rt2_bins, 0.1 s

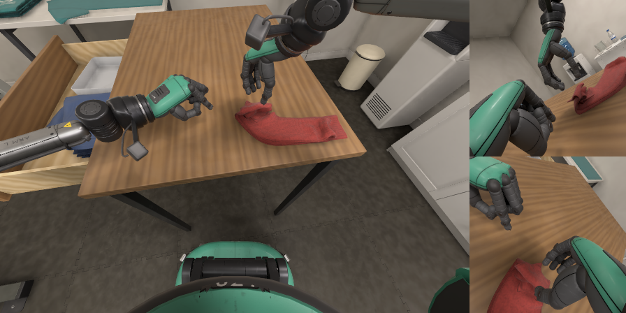R 517 -54 916, -6 -3 -100, 82 57 -7, 37, tips 15 21 124, 21 72 126, 4 73 125, -13 73 122, -27 74 110. L 500 69 891, 41 -58 -70, -42 57 -71, 0, tips 21 -44 81, 17 -48 125, 6 -44 74, -10 -40 66, -22 -39 60. Base. Head 0 46. Camera 177 0 1186, 51 0 -86, 0 -100 0

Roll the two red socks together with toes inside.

0 130 130 128 124 136 128 158 128 128 128 128 128 128 128 128 128 128 128 128 128 128 128 128 128 128 128 128 128 255 128 128 128 128 128 128 128 128 128 128 128 128 128 128 128 128 128 128 128 128
